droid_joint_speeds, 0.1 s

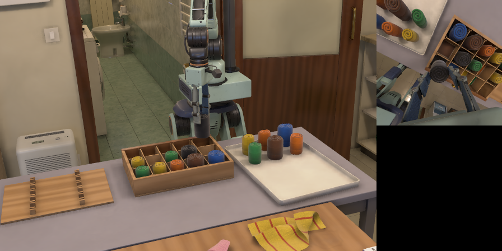R joints 23 16 0 114 0 51 -68, 417 -166 170, 0 0 -100, 71 -71 0, 56. Torso joints 373. Base. Camera 1948 -633 801, -89 24 -39, 28 96 -5

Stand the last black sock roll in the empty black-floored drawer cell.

[-0.01, 0.27, 0.00, 0.15, 0.00, -0.41, 0.02, 0.63, 0.000, 0.000, 0.000, 0.00]
